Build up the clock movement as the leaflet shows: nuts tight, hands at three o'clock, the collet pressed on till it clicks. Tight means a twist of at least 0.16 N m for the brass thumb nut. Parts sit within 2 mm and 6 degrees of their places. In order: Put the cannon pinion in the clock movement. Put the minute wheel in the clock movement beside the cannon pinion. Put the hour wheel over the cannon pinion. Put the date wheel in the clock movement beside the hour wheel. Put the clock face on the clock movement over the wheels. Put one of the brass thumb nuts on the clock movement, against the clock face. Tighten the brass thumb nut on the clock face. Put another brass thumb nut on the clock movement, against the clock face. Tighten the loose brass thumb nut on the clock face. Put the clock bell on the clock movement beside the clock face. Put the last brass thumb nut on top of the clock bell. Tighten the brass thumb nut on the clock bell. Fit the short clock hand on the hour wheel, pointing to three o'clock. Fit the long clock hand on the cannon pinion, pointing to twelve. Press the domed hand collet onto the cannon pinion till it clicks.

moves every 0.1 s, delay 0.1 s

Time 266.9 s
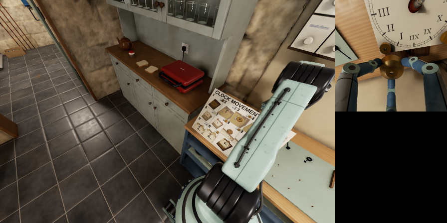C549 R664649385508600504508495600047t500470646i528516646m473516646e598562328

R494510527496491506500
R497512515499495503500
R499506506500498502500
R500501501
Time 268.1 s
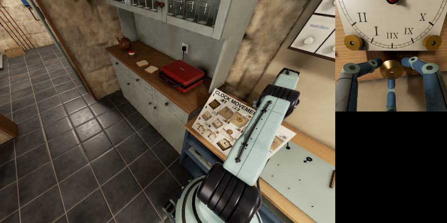C549 R662659395502600500496500600047t500470646i528516646m473517646e602582334

R500509500
R500506500
hold
hold
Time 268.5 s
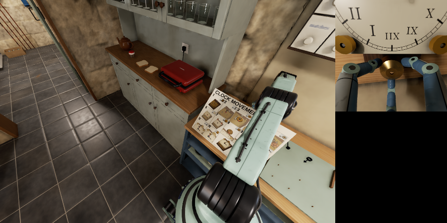C549 R662662395502600500496500600047t500470646i528516646m473517646e602583334

hold
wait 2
R500502501i485494496
R499502501
hold
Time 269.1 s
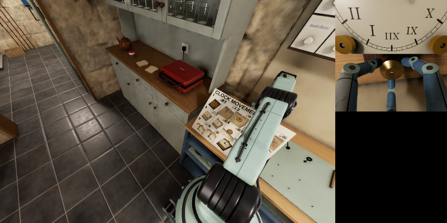C549 R662662395502600500496500600047t500470646i528516646m473517646e602583334

R499502499
hold
R500502499
R501500499
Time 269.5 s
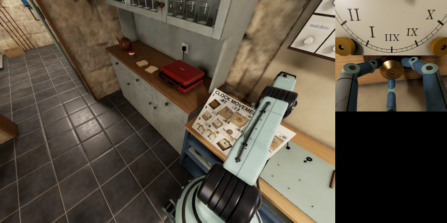C549 R662663395502600500496500600047t500471646i528517647m472517646e602582334

hold
R501499500
R502500500
R502500501
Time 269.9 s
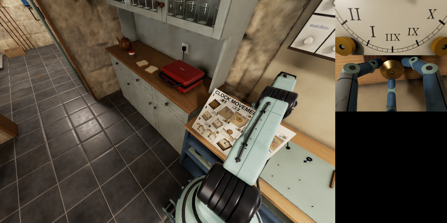C549 R662663395502600500496500600047t500471646i528517647m473517646e602583334

hold
R501500502
R500500502i484494494m513494496
R500500501
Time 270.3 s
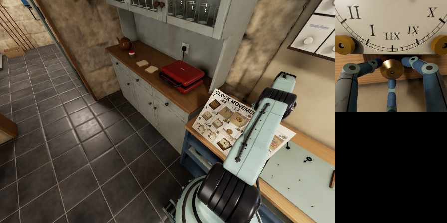C549 R662663395502600500496501600046t500470646i529516647m474517646e602584334

R500500500
hold
hold
R500504500
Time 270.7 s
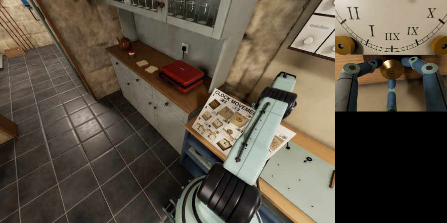C549 R662663395502600500496500600046t500470646i528516647m474517646e602583334

R501507500
R501507500
R501505500
hold
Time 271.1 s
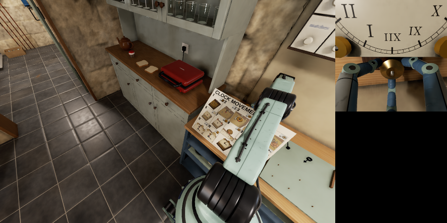C549 R662665395502600500496500600047t500470646i528517647m474517646e602585334

Rt500510496i484495494m512493496
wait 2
Rt500505499i492497498m506496499
Rt500500501i500500501m501500500
Rt500498500i502501500m498501500
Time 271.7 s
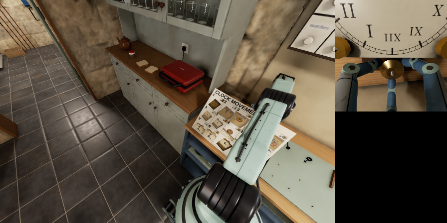C549 R662665395502600500496500600048t500470646i529517647m473517646e602585334

Rt500496500i503502500m497502500
R500502500m497502500
hold
Ri501501500
